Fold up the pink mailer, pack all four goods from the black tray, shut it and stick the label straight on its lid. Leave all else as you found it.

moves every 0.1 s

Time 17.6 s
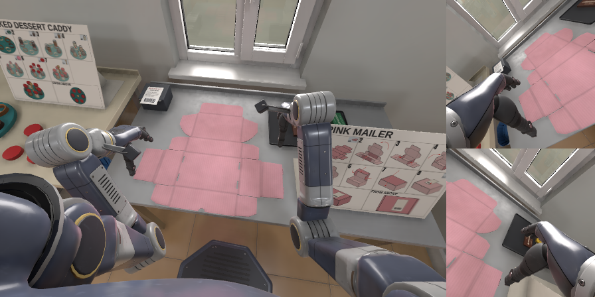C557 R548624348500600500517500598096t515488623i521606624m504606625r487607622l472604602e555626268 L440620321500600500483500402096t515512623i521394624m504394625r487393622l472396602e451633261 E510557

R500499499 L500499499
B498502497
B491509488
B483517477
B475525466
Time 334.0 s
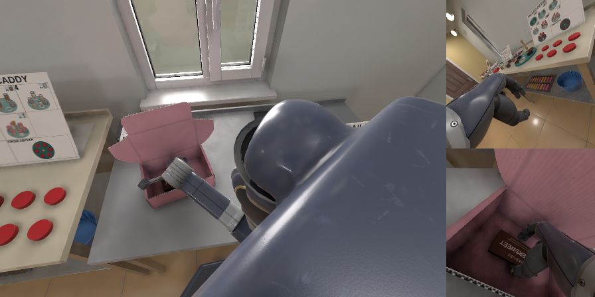C553 R455666339500600500461500592066t515507625i524586626m507590625r490541562l479539556e529635273 L384623199469593521576537447032t515477624i524430625m507430625r490460567l479461560e469635195 E444552

Rm500499500r500500502l500500502
Rm500497500r500500502l501499502
Rr500500502l501499502
Rm500497500
R501497499r500499501
R501478499
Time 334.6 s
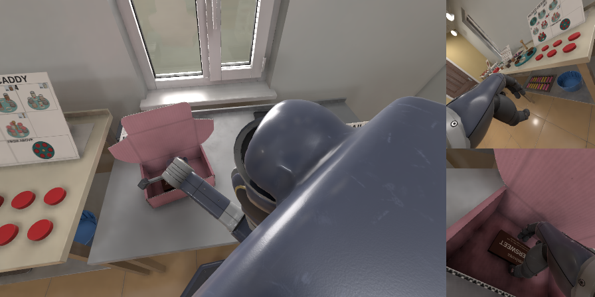C553 R456665339500600500461500592064t515507625i524586626m506586625r490540566l479539559e529635273 L384623199469593521576537447032t515477624i524430625m507430625r490460567l479461560e469635195 E444552

R502458498t500496500i500505500m500504500
R507451496
R515455496m500504500
R529468502t500490500i500510500m500510500
R542482509499502500500t500484499i500515499m500516500
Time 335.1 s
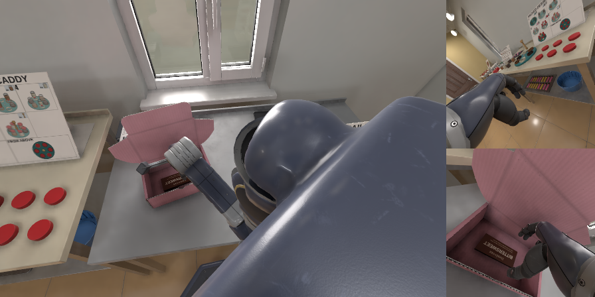C553 R465643339499600500462499592084t515498625i524597626m507596626r490540566l479539559e526635276 L384623199469593521576537447032t515477624i524430625m507430625r490460567l479461560e470635195 E444552

R547492513499503500500
R548497516500503499500
R548499517500503499500
R548500517500503500500
R548500518500503500500
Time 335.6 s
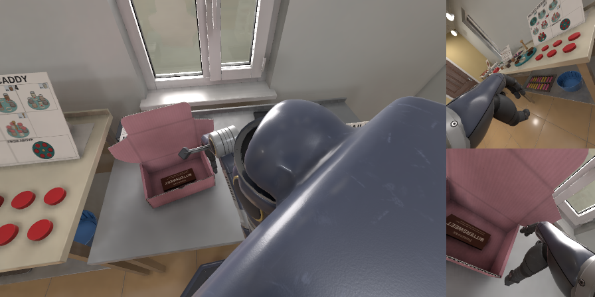C553 R491641349500600500467500594096t515488623i524605624m507606625r490540566l479539559e528634267 L384623199469593521576537447032t515477624i524430625m507430625r490460567l479461560e469635195 E444552

R547500520500503500500
R543502525500504500500
R539505531500505499500
R535507535501505499500
R534507537501506500500
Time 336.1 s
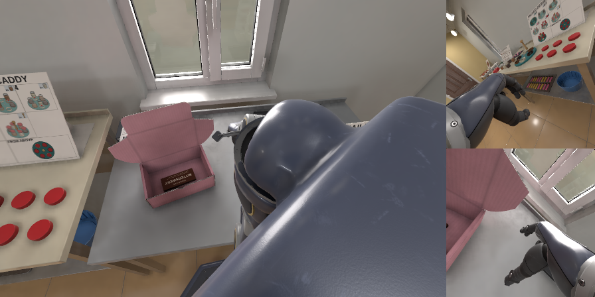C553 R513644365500600500475500597096t515488623i524605624m507606625r490540566l479539559e520635276 L384623199469593521576537447032t515477624i524430625m507430625r490460567l479461560e469635195 E444552

R534507537500506500500
R533507536500506499500
R533506536501506499500e498496534
R534506537501506500500
R534507537501506500500
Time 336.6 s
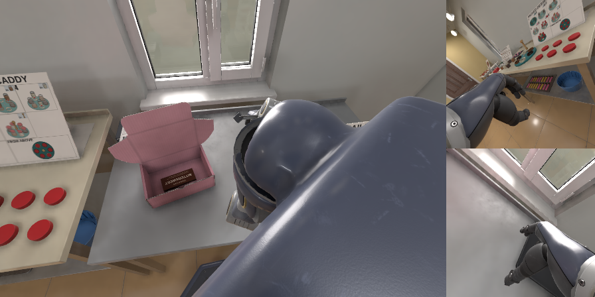C553 R532648387499600500486500599096t515488623i524605624m507606625r490540566l479539559e516634296 L384623199469593521576537447032t515477624i524430625m507430625r490460567l479461560e469635195 E444552

R533507536500506499500
R533507536500506499500
R531506534501506499500
R519503520
R506500506
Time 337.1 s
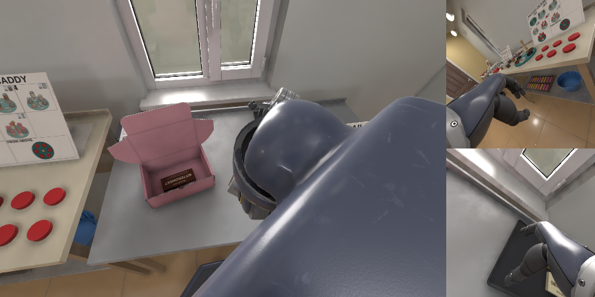C553 R546651402500600499494501600096t515488623i524605624m507606625r490540566l479539559e518628313 L384623199469593521576537447032t515477624i524430625m507430625r490460567l479461560e469635195 E444552

hold
hold
hold
hold
hold
R500499498
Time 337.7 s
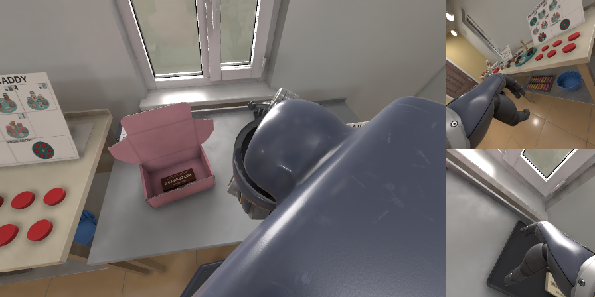C553 R546651403500600500494500600096t515488623i524605624m507606625r490540566l479539559e518628313 L384623199469593521576537447032t515477624i524430625m507430625r490460567l479461560e469635195 E444552

hold
hold
hold
R503520501500504500500
R505538503500507500500
R504532501
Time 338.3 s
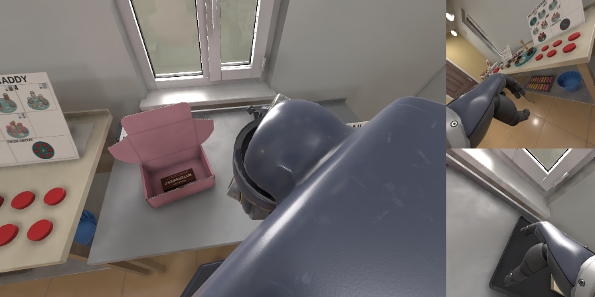C553 R546660403500600499500501600096t515488623i524605624m507606625r490540566l479539559e517629311 L384623199469593521576537447032t515477624i524430625m507430625r490460567l479461560e469635195 E444552

R502517500
R501510499501501500500
R500508498
R497505497
R494502497
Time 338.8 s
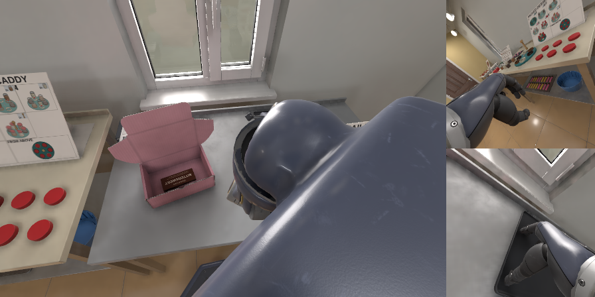C553 R546666403500600501501499600096t515488623i524605624m506607625r490540566l479539559e517630308 L384623199469593521576537447032t515477624i524430625m507430625r490460567l479461560e469635195 E444552

R493501497
R492501495
R485501492499499500500
R478501488499498501500
R476501486499497501500m500498500
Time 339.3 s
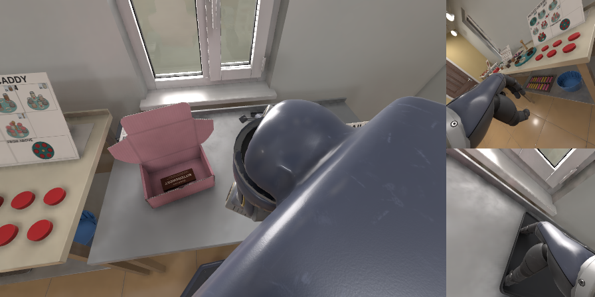C553 R539666400500600501500499600096t515488623i524606624m506608625r490540566l479539559e515632303 L384623199469593521576537447032t515477624i524430625m507430625r490460567l479461560e469635195 E444552

R475501486499497500500
R475501486499497500500i500501500
R476501486t501500500
R476501486499498501500m501498501
R475501486499497500500
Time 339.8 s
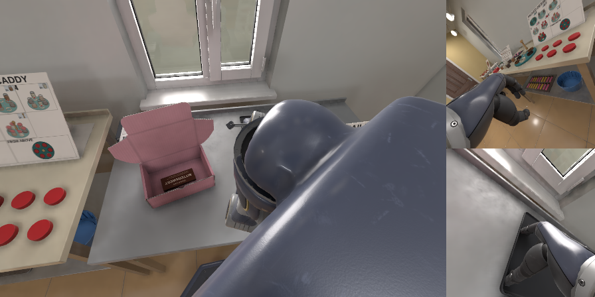C553 R526666393500600501496499600096t515488623i523605624m506607625r490540566l479539559e515634293 L384623199469593521576537447032t515477624i524430625m507430625r490460567l479461560e469635195 E444552

R475501487499497500500m501497501
R475501487t501500500
R475501486499498501500
R476501486499497501500
R476501486499497500500
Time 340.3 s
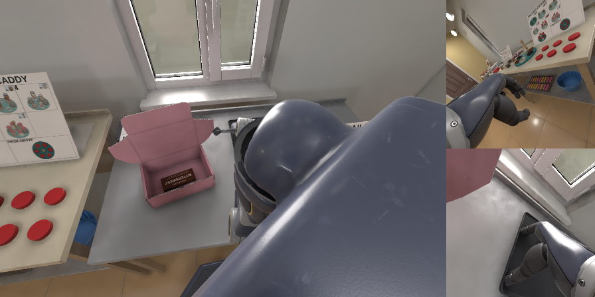C553 R513666386500600501492499600096t515488623i523605625m506607625r490540566l479539559e516635285 L384623199469593521576537447032t515477624i524430625m507430625r490460567l479461560e469635195 E444552

R475501486499497500500i501502499
R475501487
R478499488499498501500
R491491496m500498501
R504481505499499500500i501504498
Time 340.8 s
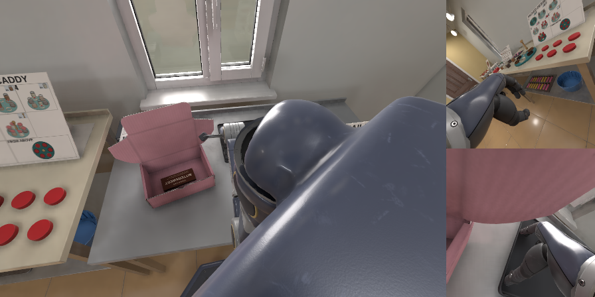C553 R502665381500600501488499599096t515488623i524603625m507605626r490540566l479539559e518636281 L384623199469593521576537447032t515477624i524430625m507430625r490460567l479461560e469635195 E444552

R509473508i500503499m500501500
R507471505m500502499
R504481502
hold
hold
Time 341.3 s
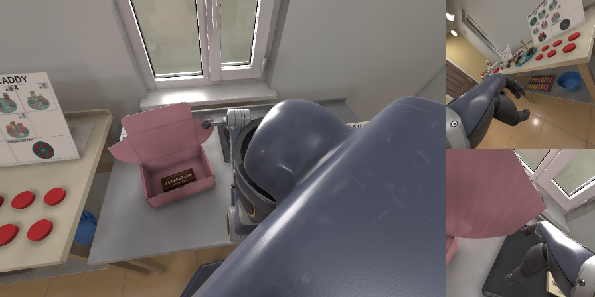C553 R505654383500600500488500599096t516488623i524605625m507606625r490540566l479539559e515635288 L384623199469593521576537447032t515477624i524430625m507430625r490460567l479461560e469635195 E444552

hold
R519498511500502500500t499506501i500497501m500497500
R538496522500505500500t499516501i500488501m500489500
R545496525500506501500t499516501i500488500m500487500
R545496525500506500500t500511500i500490499m500488500
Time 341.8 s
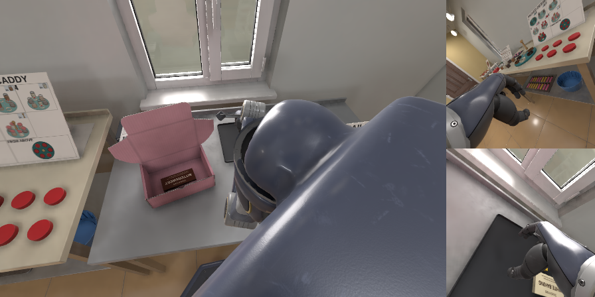C553 R521653393499600500495500600075t515503624i524592625m507595625r490540566l479539559e514634296 L384623199469593521576537447032t515477624i524430625m507430625r490460567l479461560e469635195 E444552

R545495525500506500500i500498499m500495500
R542495523500507500500i500496500m500495500
R530496517501511499500t500501500m500496500
R518497510501514499500
R510498505501517500500
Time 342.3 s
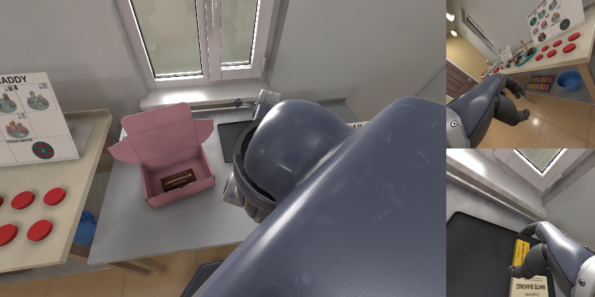C553 R537651403500600500515500599067t515506624i524588625m507588625r490540566l479539559e513630309 L384623199469593521576537447032t515477624i524430625m507430625r490460567l479461560e469635195 E444552

R506497503501519500500
R504498502500519499500
R505499503500518499500
R505499503500518500500
R505498503500519500500
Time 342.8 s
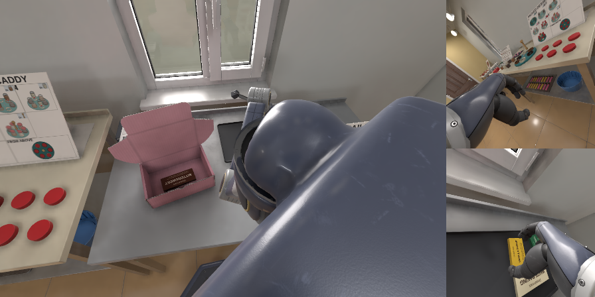C553 R540651405500600500550500587066t515506624i524588625m507588625r490540566l479539559e511628311 L384623199469593521576537447032t515477624i524430625m507430625r490460567l479461560e469635195 E444552

R505499502500519500500
R505498502500518500500
R505498503500518500500
R505498503500519499500
R505499503500519499500
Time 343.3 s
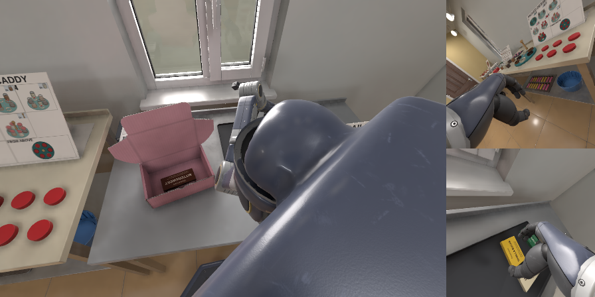C553 R543650407500600500577500563066t515506624i524588625m507587625r490540566l479539559e508625316 L384623199469593521576537447032t515477624i524430625m507430625r490460567l479461560e469635195 E444552

R505499502500518500500
R505498502500518500500
R505498502500519500500
R505498503500519500500
R505499503500518500500
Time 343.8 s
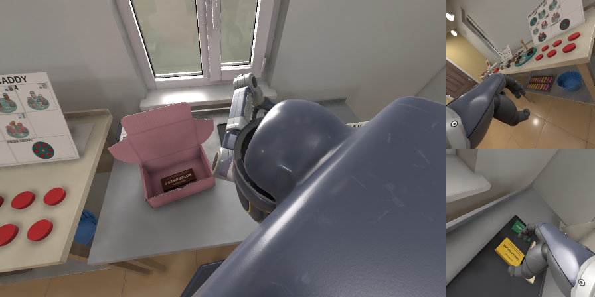C553 R545650409500600500595500532066t515506624i524588625m507587625r490540566l479539559e505620324 L384623199469593521576537447032t515477624i524430625m507430625r490460567l479461560e469635195 E444552

R505499503500518500500
R505498502500517500500
R503498501500511500500
hold
hold
hold
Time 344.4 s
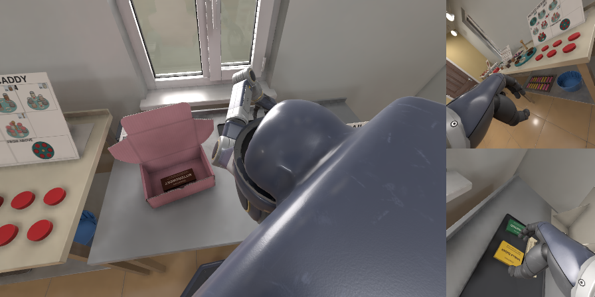C553 R547650410500600500599500512066t515506624i524588625m507587625r490540566l479539559e505614331 L384623199469593521576537447032t515477624i524430625m507430625r490460567l479461560e469635195 E444552

hold
R502520495t500498500i500501500m500502500
R503539492
R503533494
R501517498i500501500
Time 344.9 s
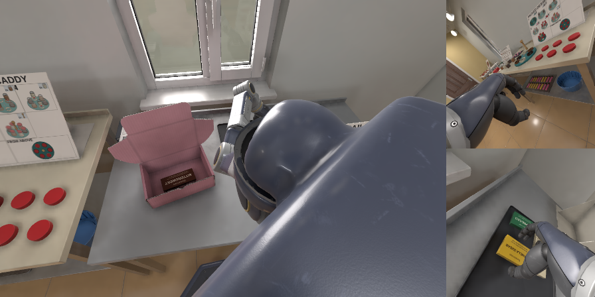C553 R548662408500600499599500512069t515505624i524589625m507589625r490540566l479539559e506617327 L384623199469593521576537447032t515477624i524430625m507430625r490460567l479461560e469635195 E444552

R500511499
R500510499
R500505499
hold
Rt500505500i500495500m500496500
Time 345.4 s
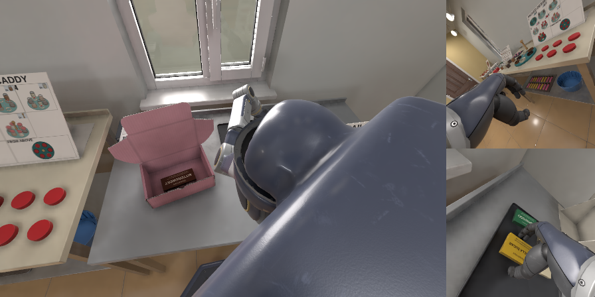C553 R548666408500600500599500512070t515505624i524589625m507589625r490540566l479539559e507618327 L384623199469593521576537447032t515477624i524430625m507430625r490460567l479461560e469635195 E444552

Rt500513500i500487500m500488500
Rt500513500m500488500
R500500499t500512500i500488500m500488500
Rt500499500i500499500m500496500
Rt501506499i499497499m500498499r500500499l500500499
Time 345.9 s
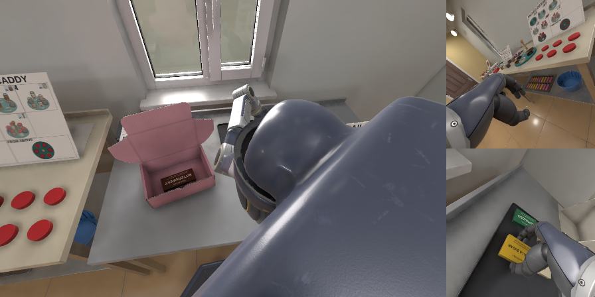C553 R548666408500600500599500512050t515513624i524578626m507578625r490540566l479539559e507618327 L384623199469593521576537447032t515477624i524430625m507430625r490460567l479461560e469635195 E444552

Rt501515498i499494499m499496499r500500497l500500498
Rt502521497i499491499m499493499l501500497
Rm500493498r500500497
Rt501520497i499488499m500490498r500500497l501501497
Rt501520496r500500497
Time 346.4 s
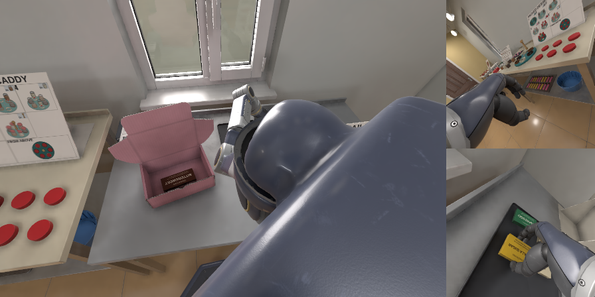C553 R548666408500600500599500512047t515516624i523578625m506578625r490540561l479539555e507618327 L384623199469593521576537447032t515477624i524430625m507430625r490460567l479461560e469635195 E444552

Ri499488498r500500497l500500498
Rr500500497l500500498
R500497499
R500479498
R499460497501499500500r500501498l500501499
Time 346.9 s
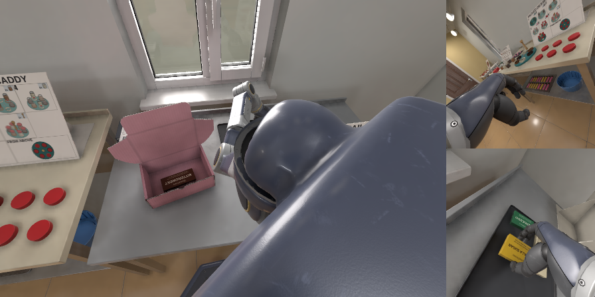C553 R547660408500600500599500512047t515516624i523577625m506578625r490540558l479540553e506618327 L384623199469593521576537447032t515477624i524430625m507430625r490460567l479461560e469635195 E444552

R493461491501494500500
R486472484500489500500
R481482479499485500500r499501499l500501499
R479488477500483500500
R478491476500482500500
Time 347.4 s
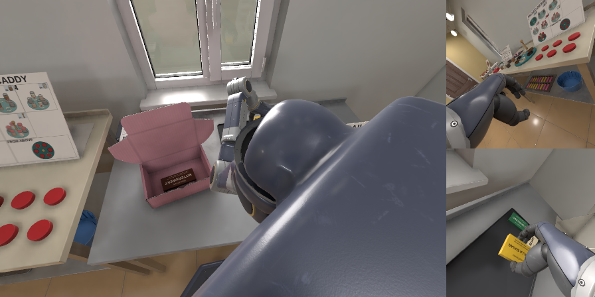C553 R538648398500600500593500537047t515516624i523577625m506578625r490541556l478541551e504624317 L384623199469593521576537447032t515477624i524430625m507430625r490460567l479461560e470635195 E444552

R478491475500482500500r500502499
R478491475500482500500
R477492475499482500500
R477493475499482500500
R479494475500483501500
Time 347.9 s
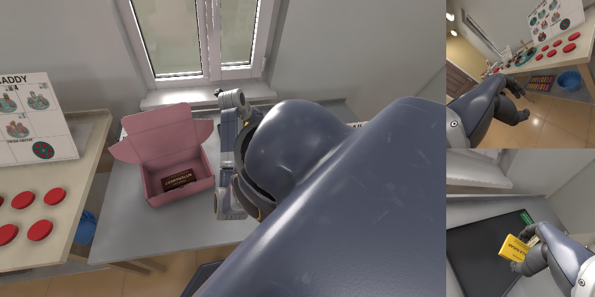C553 R525644384501600500574499567047t515516624i523577625m506578625r490543556l478541551e506632300 L384623199469593521576537447032t515477624i524430625m507430625r490460567l479461560e470635195 E444552

R482495477500483501500
R484496479500482500500
R485497480500482500500
R485498480499482500500
R485499479499482501500
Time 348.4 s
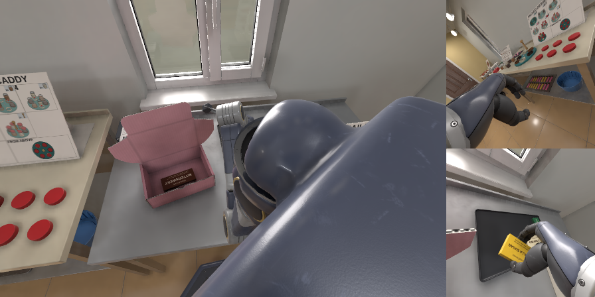C553 R516642373501600500547500588047t515516624i523577625m506578625r490543556l478541551e513635287 L384623199469593521576537447032t515477624i524430625m507430625r490460567l479461560e469635195 E444552

R485499479500482501500
R485499480500482500500
R485498480500483500500
R485498479500483501500
R485499479499482501500
